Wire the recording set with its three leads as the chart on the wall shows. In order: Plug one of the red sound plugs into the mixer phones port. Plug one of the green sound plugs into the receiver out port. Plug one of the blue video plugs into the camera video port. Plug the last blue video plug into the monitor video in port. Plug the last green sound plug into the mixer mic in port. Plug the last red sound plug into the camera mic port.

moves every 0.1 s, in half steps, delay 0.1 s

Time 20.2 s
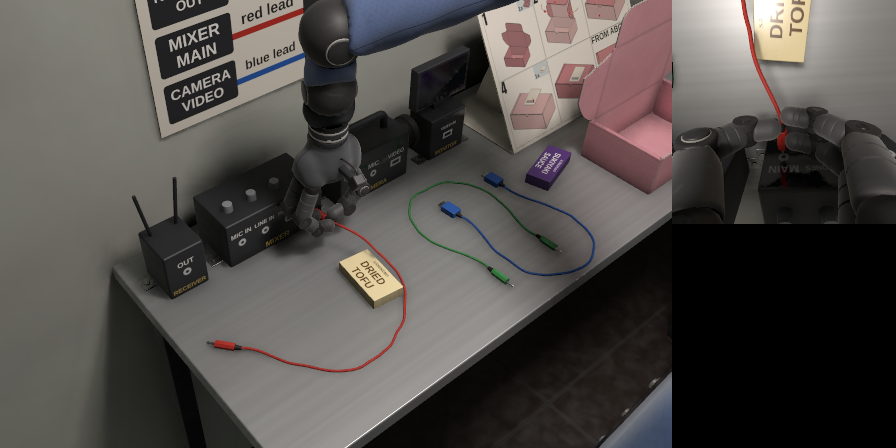C543 R493716484497600504415500447001t500485658i515505661m485512661e596590488

R496496501
R497494503t500505498i500495497
R496496504t500506497m500494497
Rt500507497i500494497m500493497
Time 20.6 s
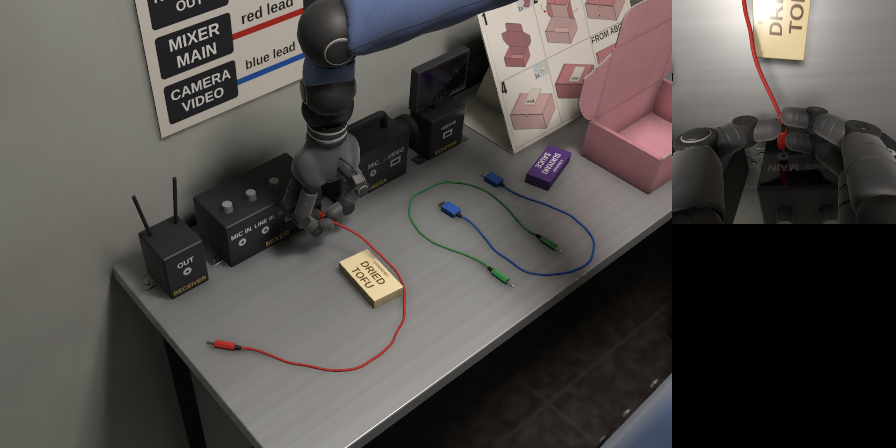C543 R493715484497600504415500447001t500485658i515505661m485513661e596591488

Rt500508496i500493496m500492496
hold
Rt500509495i500492495m500491495
R499498499
R505498490
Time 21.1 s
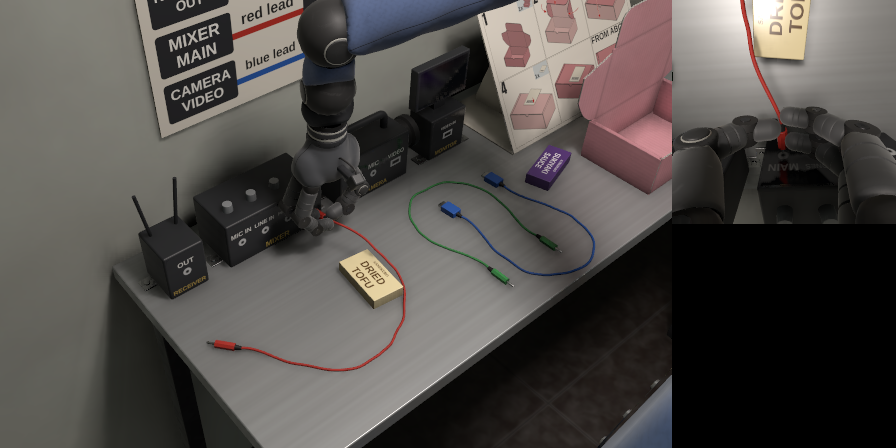C543 R493715484497600504415500447001t500485658i515504661m485512661e596591488

R507498488
Rt500508496i500494496m500492496
Rt500505497i500496497m500494497
Rt500505498i500497498m500495498
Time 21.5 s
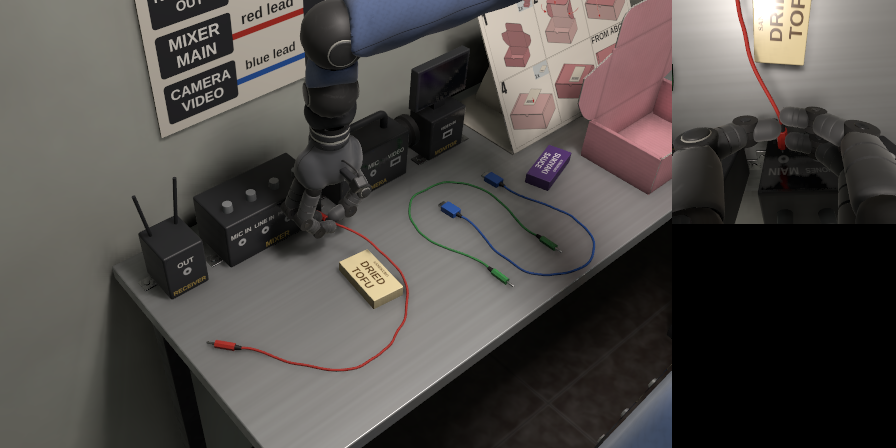C543 R494716483497600504415500447001t500485658i515504661m485512661e597591488

hold
R500496497
R500488494m500495497e499492499
R500482494
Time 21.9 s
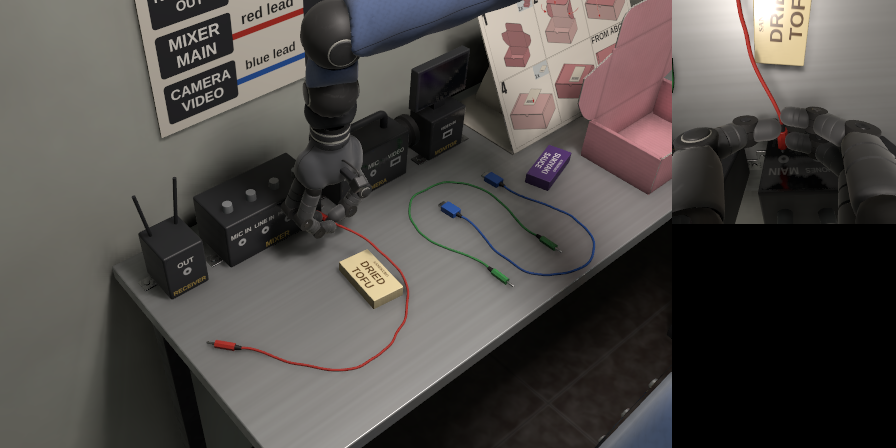C543 R494715483497600504415500447001t500485659i515505661m485513661e597591488

R497490497
R497502503
R494506505
R494506505
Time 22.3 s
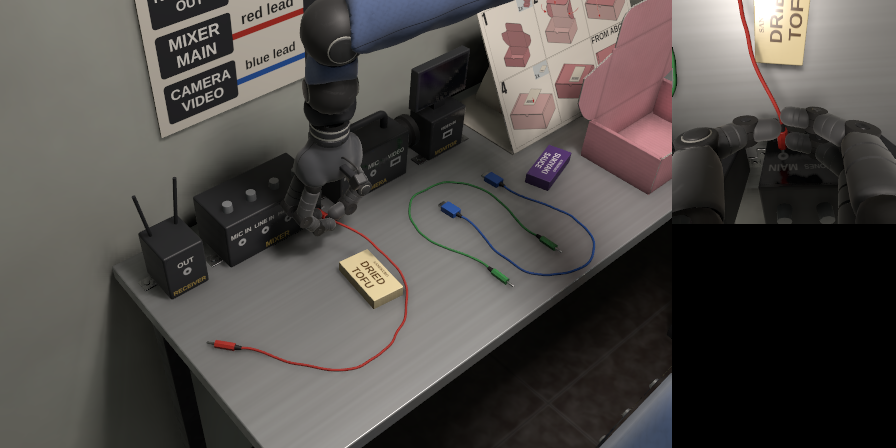C543 R494714483497600504415500447001t500485659i515505661m485513661e596589488

R494502503
R496498501
R496496501
R496496501i500495497m500494497
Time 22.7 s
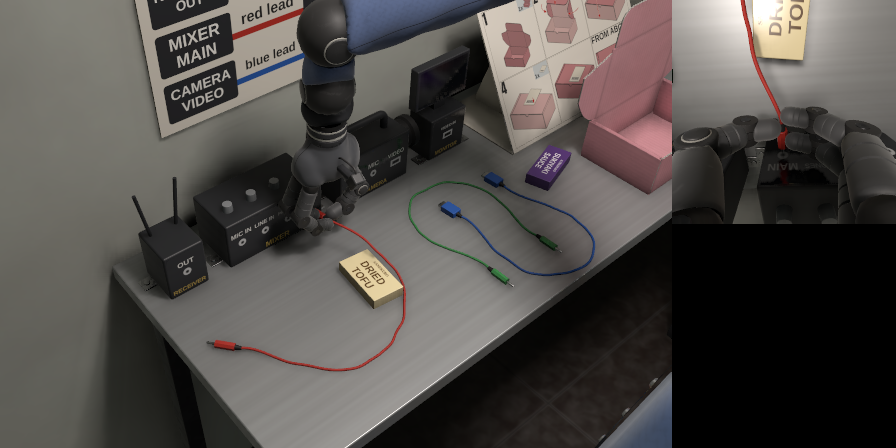C543 R493715484498600504415500447001t500485659i515505661m485512661e595590488

R497496503t500506497
Rt500507496i500494496m500493496
Rt500508496i500493496m500492496
Rt500509495m500491495
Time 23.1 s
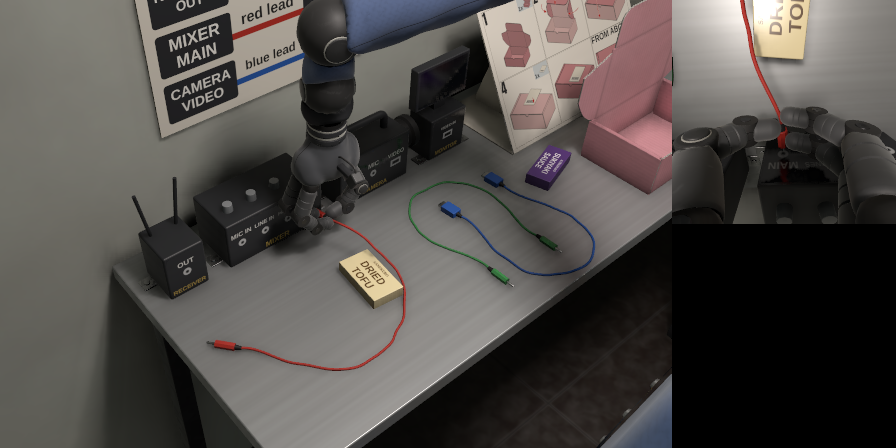C543 R493715484497600504415500447001t500485659i515505661m485513661e595590487

Ri500492495
R496498501
hold
R496498504
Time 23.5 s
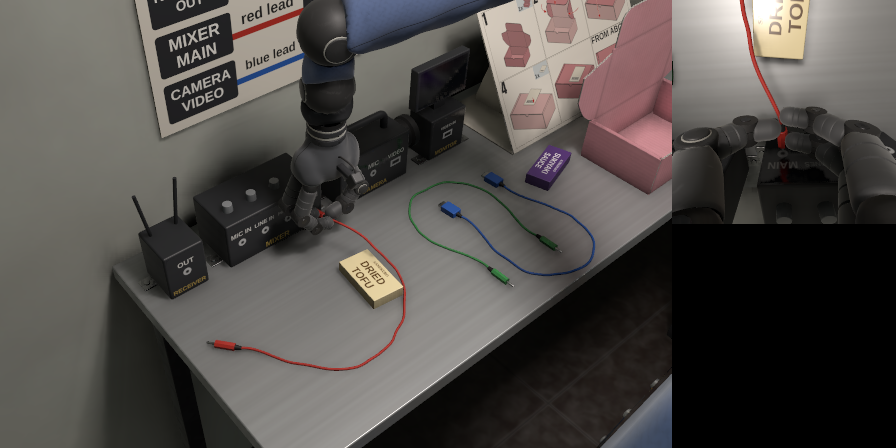C543 R493715484497600504415500447001t500485659i515504660m485512661e595590487

R494498505
hold
hold
Rt500508496i500494497m500492496
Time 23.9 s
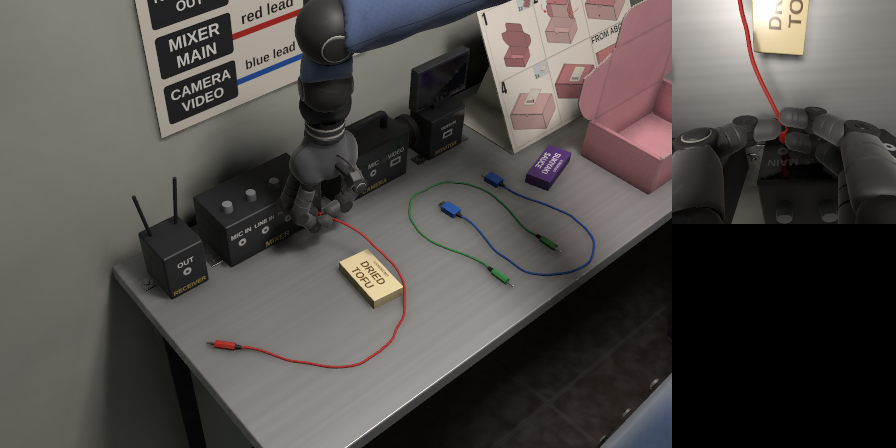C543 R492715485497600504415500447000t500485659i515504660m485512661e595590487

Rt500509495
Rm500491495
Rt500510494i500493496
R500496497
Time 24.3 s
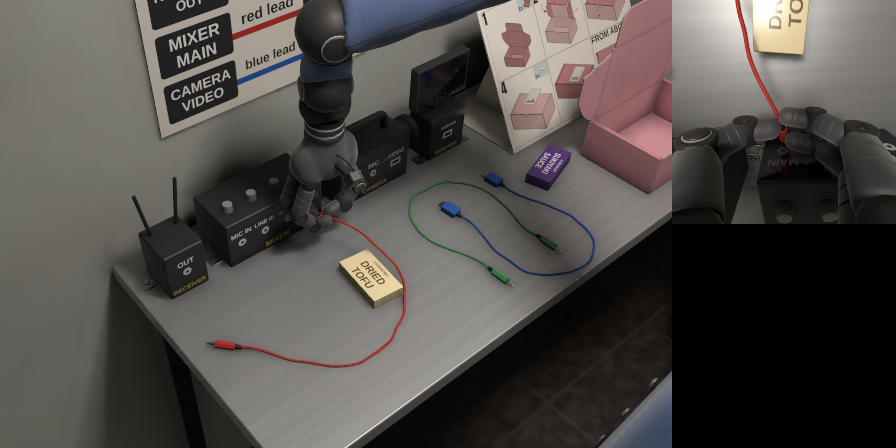C543 R492715485497600504415500447001t500485659i515504660m485512661e595590487

hold
hold
hold
R504496493
R506496489
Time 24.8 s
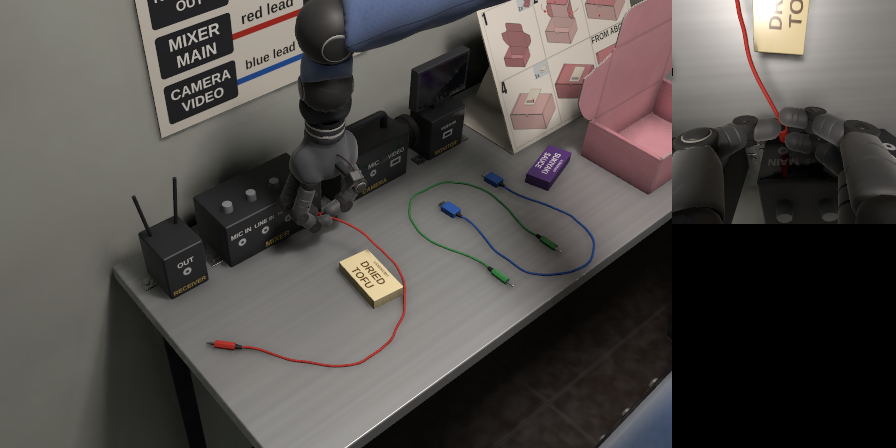C543 R492715485497600504415500447001t500485659i515504660m485512661e595590487

R505498490
hold
hold
hold
R507506488497494497500
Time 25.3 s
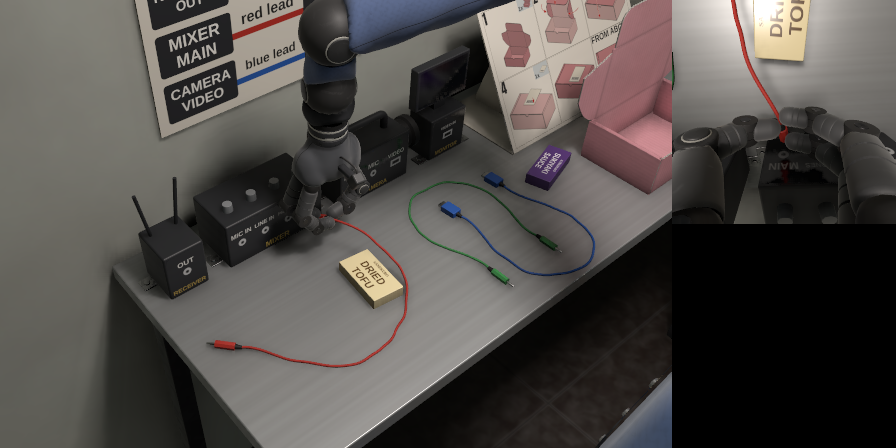C543 R493715484497600504415500447001t500485659i515504660m485512661e596590488

R512516478496488496500
R514522476494486497500
R511524479494488497500
R507524488e494512500
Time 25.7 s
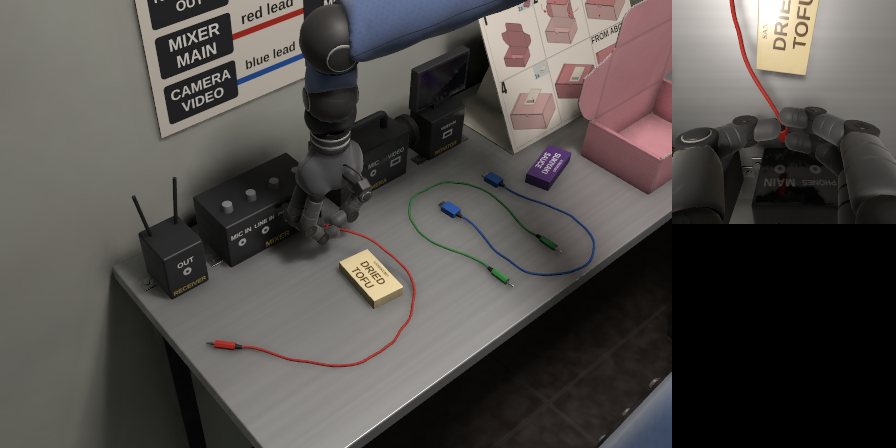C543 R495718480499600501419500441001t500485659i515504660m485512661e596592488

R503524492e492516500
R502522496500498500500e496518501
R500522497
hold
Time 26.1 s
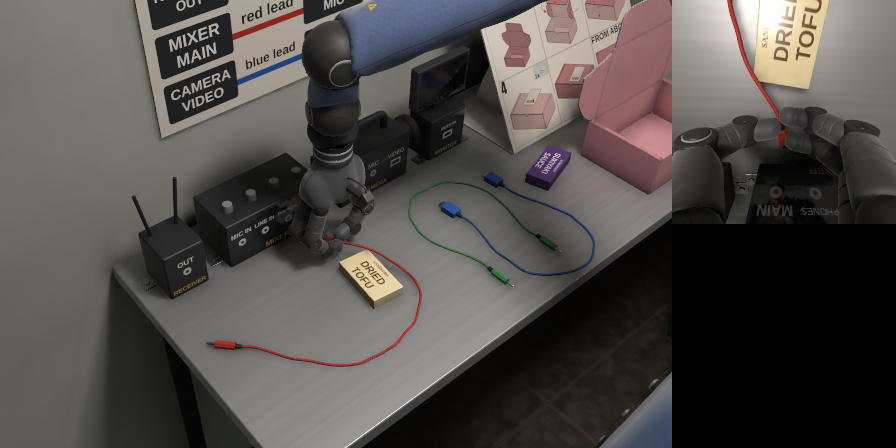C543 R496723479500600500421500438001t500485659i515504661m485512660e595594488

R499506499
hold
hold
hold
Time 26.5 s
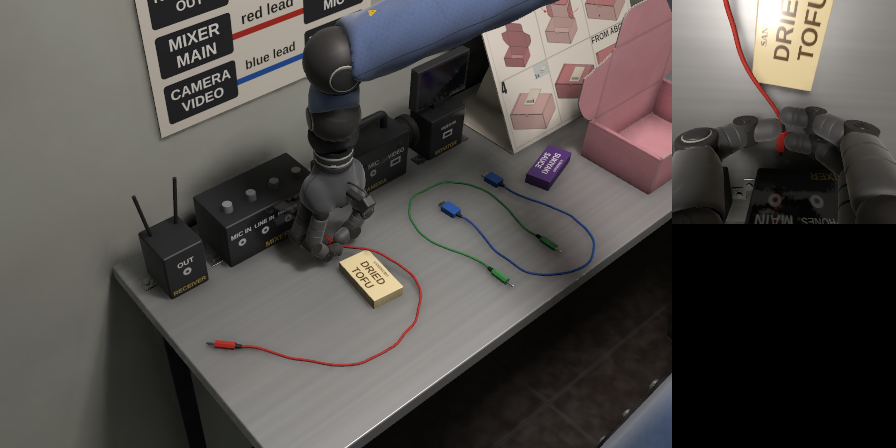C543 R496725479500600500421500438000t500486658i515504661m485512660e595595488

Rt500508496i500495495m500493497
Rt500501498i500504498m500500499
Rt500493501i500514499m500508500
Rt500490502i500516499m500511501
R500500497t500490503i500514500m500511501
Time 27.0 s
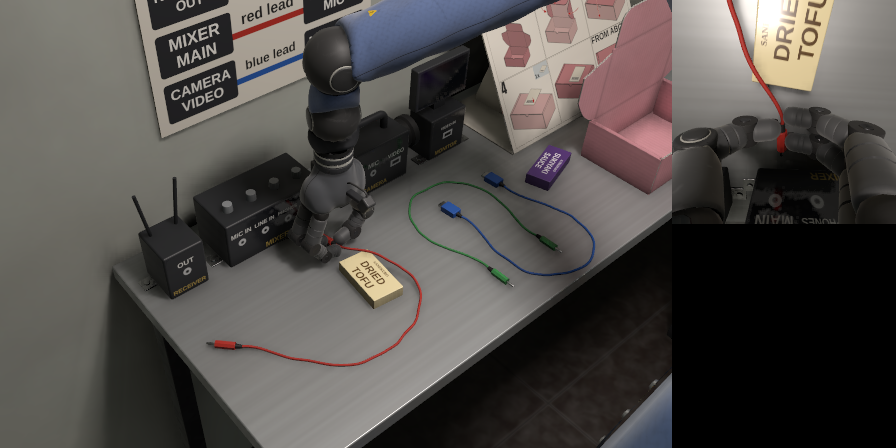C543 R496725479500600500421500438005t500484658i515510660m485513659e595595488

Rt500495500i500508500m500506501
Ri500503500m500502500
hold
hold
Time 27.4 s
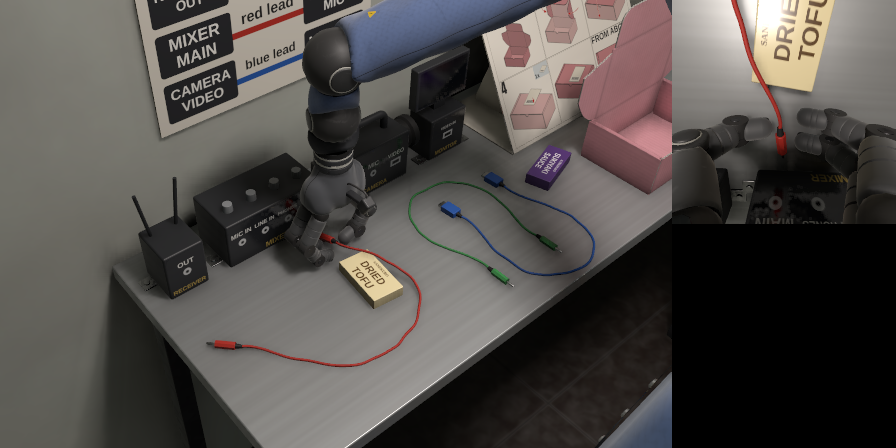C543 R496726479500600500421500438025t500476659i515523660m485523660e595595488

hold
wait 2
R500498500501490499500
R503500503501480499500
R503504503500478500500
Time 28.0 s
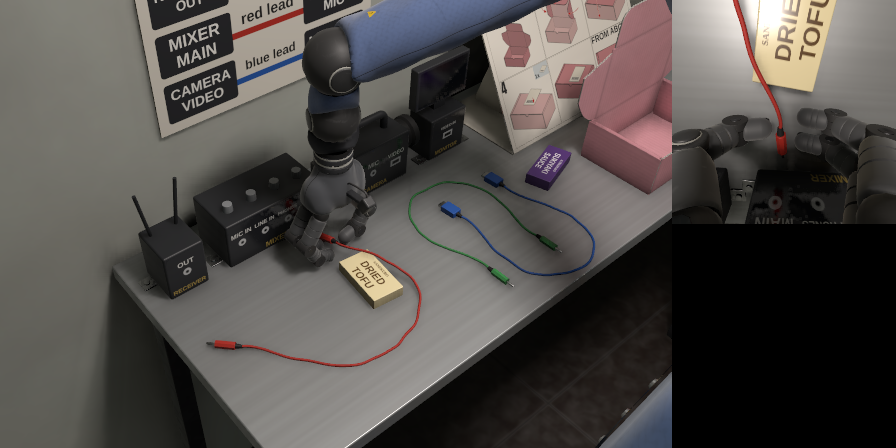C543 R496726479500600500423500436025t500475659i515523660m485523660e594595488

R501510501500484500500
R500506500500492500500
R501504499
Rt500500501m500500501
